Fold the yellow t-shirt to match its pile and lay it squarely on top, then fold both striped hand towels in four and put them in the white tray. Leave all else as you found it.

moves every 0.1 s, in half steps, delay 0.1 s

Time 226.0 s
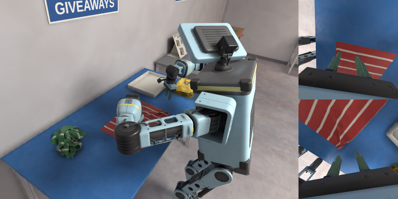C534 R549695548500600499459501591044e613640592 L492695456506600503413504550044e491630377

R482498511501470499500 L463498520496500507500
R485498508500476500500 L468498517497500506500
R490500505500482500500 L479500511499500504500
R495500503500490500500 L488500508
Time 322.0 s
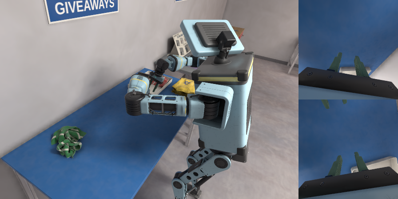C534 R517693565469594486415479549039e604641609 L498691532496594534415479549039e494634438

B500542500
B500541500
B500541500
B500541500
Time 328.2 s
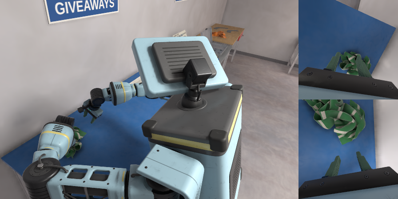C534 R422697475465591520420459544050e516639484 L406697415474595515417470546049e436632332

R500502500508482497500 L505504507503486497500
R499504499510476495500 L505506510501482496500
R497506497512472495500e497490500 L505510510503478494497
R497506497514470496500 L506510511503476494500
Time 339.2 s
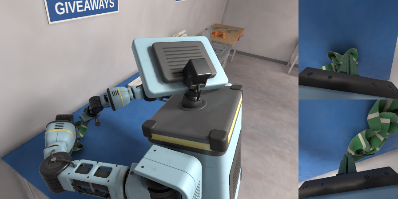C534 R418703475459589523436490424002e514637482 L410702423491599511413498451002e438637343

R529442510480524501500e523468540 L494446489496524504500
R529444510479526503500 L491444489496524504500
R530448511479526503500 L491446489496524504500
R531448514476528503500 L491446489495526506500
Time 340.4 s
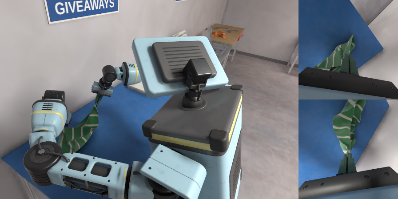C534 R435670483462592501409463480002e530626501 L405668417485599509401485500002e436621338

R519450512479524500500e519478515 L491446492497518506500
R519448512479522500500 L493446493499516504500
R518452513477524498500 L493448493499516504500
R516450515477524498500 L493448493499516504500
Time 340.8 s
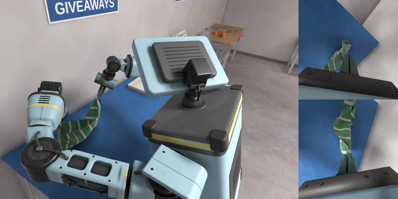C534 R439658485462592493408462503002e534622504 L403657415482598509403481512002e436615336

R515450513476524497500 L491448495499514504500
R516450512476524497500 L491448495500514506500
R515450513476524497500 L491446495500514506500e504470496
R515452513476524497500 L493450493499512504500e505470497
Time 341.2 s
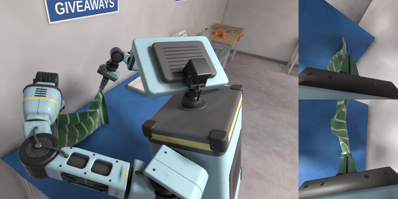C534 R442648488461591484410466526002e537619505 L402646414480597511405478523002e436610336

R510460509480520498500 L493458496499510504500
R507470507484516499500 L496466499500508503500
R503482505489512498500 L496478499500506503500
R502486504493508499500 L499486499
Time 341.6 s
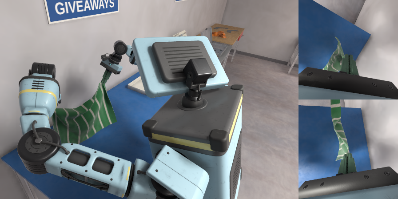C534 R445639490459588476415472544002e539617506 L400636413478597512408475530002e437605336

L499494499
hold
L500500500500502500500
hold
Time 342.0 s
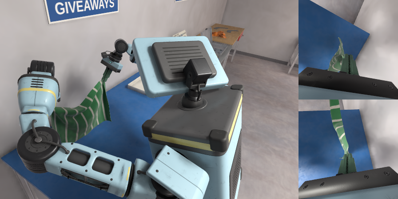C534 R445637491458587475416474548002e540616507 L400634412477597513409474532002e437604335

hold
hold
hold
hold
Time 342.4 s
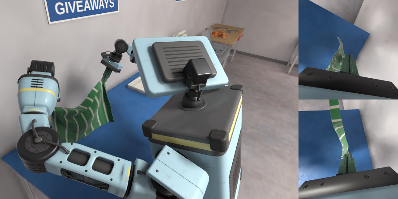C534 R445637491458588475416474548002e540616507 L400634413478597513409475532002e437604335

hold
hold
hold
hold
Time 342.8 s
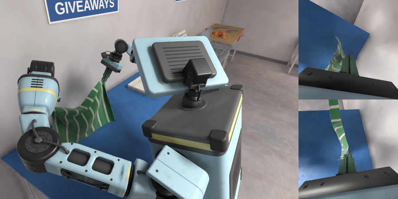C534 R445637491459588475416474548002e540616507 L400634413478597513409475532002e437604335

hold
hold
hold
hold
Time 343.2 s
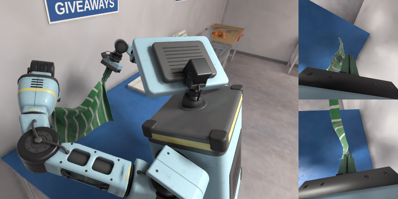C534 R445637491459588475416474548002e540616507 L400634413478597513409475532002e437604335

hold
hold
hold
hold
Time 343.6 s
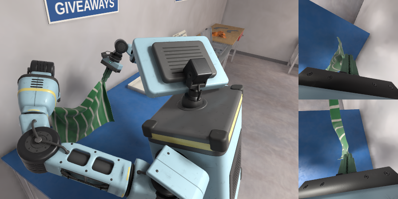C534 R445637491459588475416474548002e540616507 L400634413478597513409475532002e437604335

hold
hold
hold
hold
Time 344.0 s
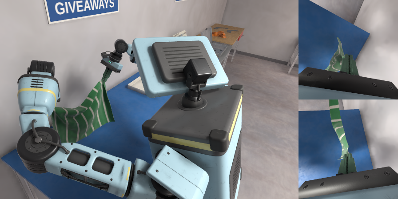C534 R445637491458588475416474548002e540616507 L400634413478597513409475532002e437604335

hold
hold
hold
hold
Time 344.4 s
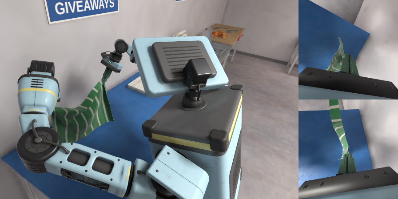C534 R445637491459588475416474548002e540616507 L400634413478597513409475532002e437604335

R500500503 L497500500
R500498506 L494500497500502500500
R500498508 L493500496500504503500
R499498510 L491500495500504503500
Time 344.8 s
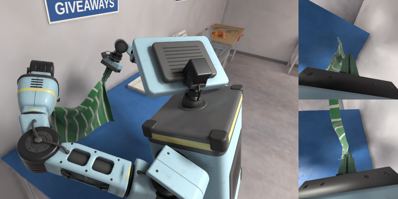C534 R445637491459588475416474548002e540616507 L399634412478597513409475533002e437604335

R498498511500500503500 L490500496500504503500
R496498510 L490500496499504501500
R498500511 L490500496499504501500
R498500509501500501500 L490500496500504503500
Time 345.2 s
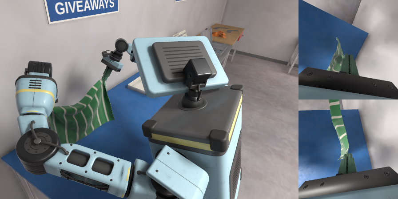C534 R444637494457587475416473548002e540616507 L397634411476596513410473535002e437605335

R499498510 L490500496500504503500
R499498510 L491500495500504503500
R498498511 L491500495499504501500
R496500510501502501500 L490500493499504501500
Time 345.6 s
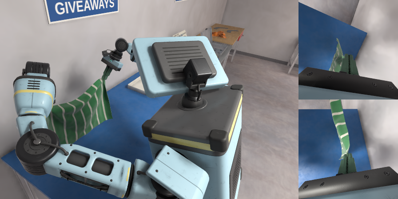C534 R444636496457587476416472547002e540616506 L395634411475596514412471538002e437605334

R499498510 L490500496501504501500
R499498510500500503500 L490500496501504501500
R499498510 L490500496500504503500
R498500511501500501500 L490500496500504503500
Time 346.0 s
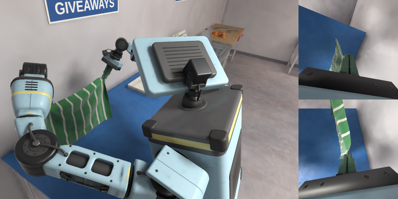C534 R444636498456587476417471548002e540616507 L393634410475596515413471540002e437605333

R498500511 L491500495499506501500
R498498509501500501500 L491500495499504501500
R499498507 L493500496
R499498507 L494500497499502501500
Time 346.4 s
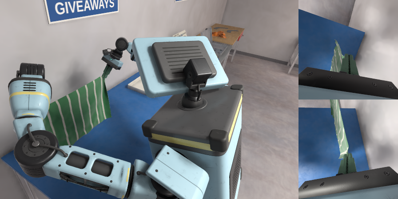C534 R443636500455586477417469547002e540616507 L391634409473595515415469543002e437605333

hold
R500500500 L500500500500500500500
hold
hold
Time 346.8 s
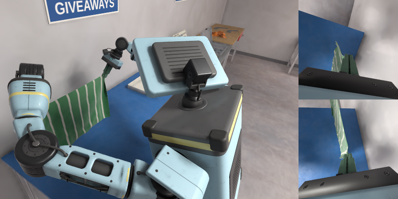C534 R443636501455586477417469547002e540616506 L390635409473595515416469544002e437605333

hold
hold
hold
hold
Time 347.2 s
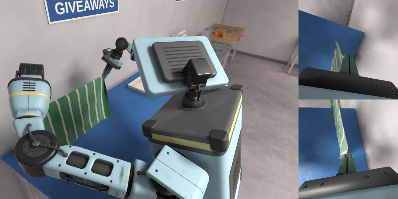C534 R443636501455586477417469547002e540616506 L391635409473595515415469544002e437605333

hold
hold
hold
hold
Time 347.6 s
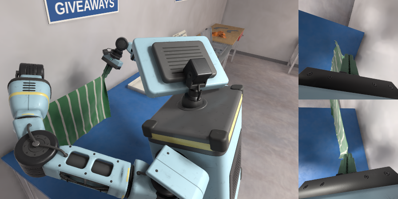C534 R443636501455586477417469547002e540616506 L391635409473595515415469544002e437605333

hold
hold
hold
hold
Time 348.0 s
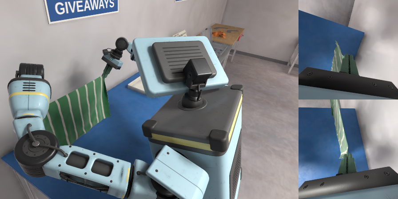C534 R443636501455586477417469547002e540616506 L391635409473595515415469544002e437605333

hold
R504504498 L504504498
R508510497 L507510495
R514520494499500499500 L512520492499500499500
R518530489 L519528490
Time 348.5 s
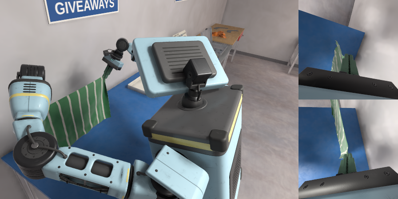C534 R444637500455586477417469547002e541617507 L392636408473595515415469544002e437606332

R527540484498500496500 L527538484498500496500
R536546481498502496500 L536542481498500496500
R540544477498500496500 L543544476497500495500
R544540475497500495500 L544540475
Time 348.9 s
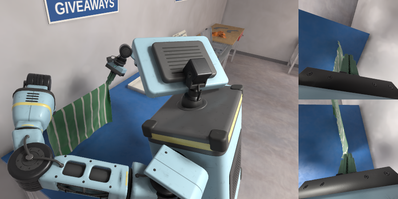C534 R450646496457587476417472548002e546622510 L398644405475596514415472544002e436610327

R547536475497500495500 L547536475498500496500
R548536473498500496500 L548534473497500495500
R551534473498500496500e545510513 L552534472497502495500e502510464
R552532472497500495500 L554532470497502495500
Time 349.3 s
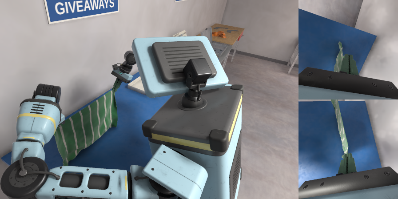C534 R462655490460588475416476548002e558627514 L410653398479597512414476545002e436615317

R552530472 L554530470498500496500
R552534472497500495500 L551534470497500495500
R551534473497500495500 L549534472497500495500
R548534473497500495500 L551532473497500495500
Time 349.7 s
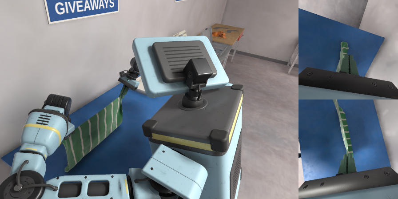C534 R472661484462589473415479549002e565629516 L419659393481598511413478545002e436617311

R549534472497500495500 L551534473497500495500
R549534472497500495500 L549534472497500495500
R551534473497500495500 L549534472498500493500e506508476
R551534473497500495500e537502504 L549534472497500492500
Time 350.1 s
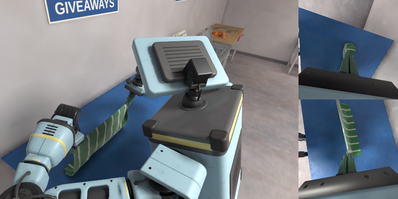C534 R484669477466589471415483549002e575632517 L431667386485599508412483545002e438621304

R549534472497500495500e536500502 L551532473
R549532472497500495500 L552532472497502495500
R549534472497500495500 L549532472497500495500
R551534473497500495500 L549534472495500493500
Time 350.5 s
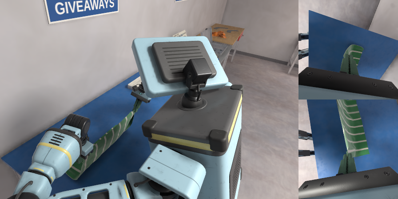C534 R493675472468590469414487550002e581632517 L441673381489599507412487546002e439623300

R551532473497500495500 L551532473497500495500
R551532470497500495500 L552532472497500495500
R551532470497500495500 L552530472497500495500
R551532470497500495500 L551530470497500495500
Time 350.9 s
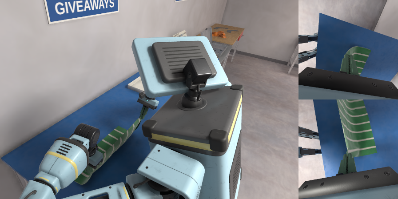C534 R504682466472590467414491550002e588634517 L452681374492600504411491546002e440626296

R551532473497500495500 L552530472497500495500
R548530473498500496500 L551530473
R543526476498498496500 L543524476498502496500e505506488
R534520480498500496500 L534520480
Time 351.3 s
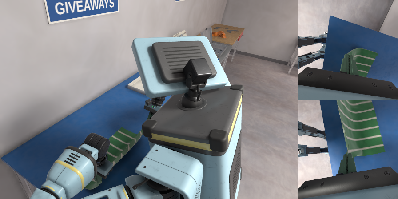C534 R516690459475590465413495550002e597634515 L464688368496600503411495546002e442630292

R522512487 L522512487
R514508494499500499500 L514508494499500499500
L505504497
L501502499499500499500
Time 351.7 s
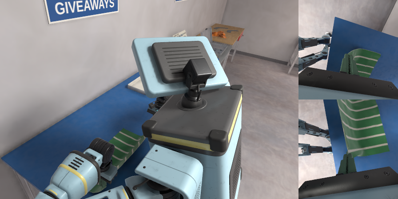C534 R519691457476590465413496550002e599634515 L467690366496600502411496546002e442631292

R500500500
hold
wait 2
R496500502 L497500503
R492500506500500497500 L492500506500500497500
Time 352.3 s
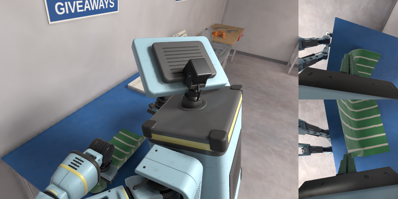C534 R519691457476590465413496550002e599634515 L467690366497600502411496546002e442631292

R482498511 L482500511
R474498517498500496500 L473500516498500496500
R466500523498500496500e470502503 L464500522498500496500
R458500526497500495500e463502505 L458500526498500496500
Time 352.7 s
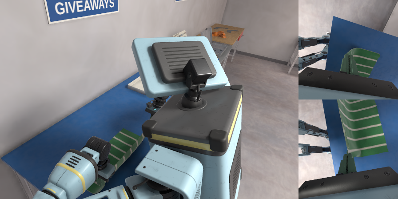C534 R515691460478591464413499550002e594635516 L462690369499600501411499546002e441631294

R455500529497500495500 L456500528497500495500
R456502528497500495500 L455502527497500495500
R455500527498500496500 L455500527497500495500
R458504526497500495500 L458504526497500495500
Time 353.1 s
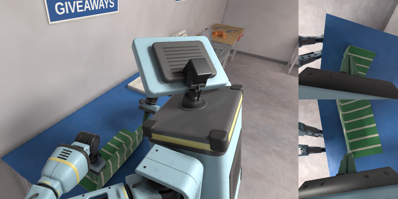C534 R506692465481591462413503549002e588636516 L454690374503600499411503546002e440631298

R456510528497500495500 L456512528497500495500
R456516528497500495500 L456518528497500495500
R458520526497500495500 L456522525497500495500
R459524525495502493500 L457524524497500495500
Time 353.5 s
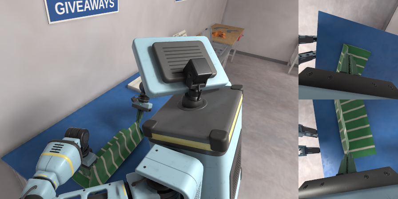C534 R496694472486590459413508549002e577640516 L444692381508600496412509546002e438633306

R460528523495502493500 L460528523495500493500
R460530523497500492500 L462530522495500493500e494506537
R463530523498500493500 L463530520497500495500
R463530520497500495500 L463530520497500495500
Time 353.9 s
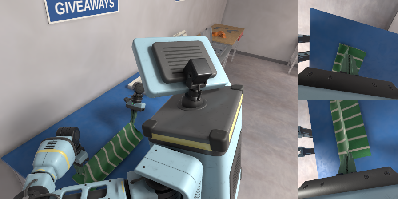C534 R487700477490590457414514549002e567644514 L435698386513599493412515546002e437635313

R466534520497500495500e457510488 L466534517497500495500
R466538520495500493500 L466538517497500495500
R467538519497500495500 L468540517495500493500
R470542516498500493500 L470542516495500493500
